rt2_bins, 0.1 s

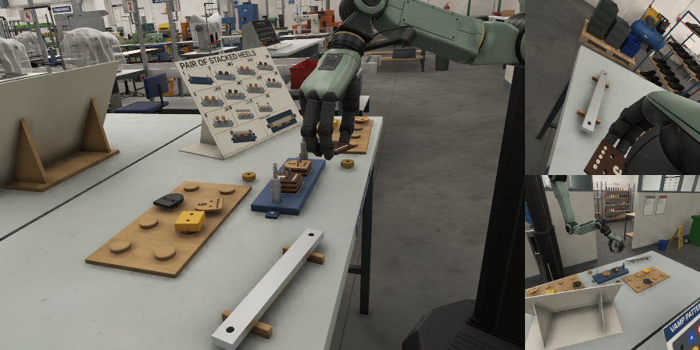R 506 -265 143, 0 0 -100, 100 2 0, 48, tips 19 23 149, 31 90 150, 8 89 149, -13 52 67. Base. Camera 1080 126 368, -65 -66 -38, -69 72 -7

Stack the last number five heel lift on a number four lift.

0 123 121 127 128 128 131 183 128 128 128 128 128 128 128 128 128 128 128 128 128 128 128
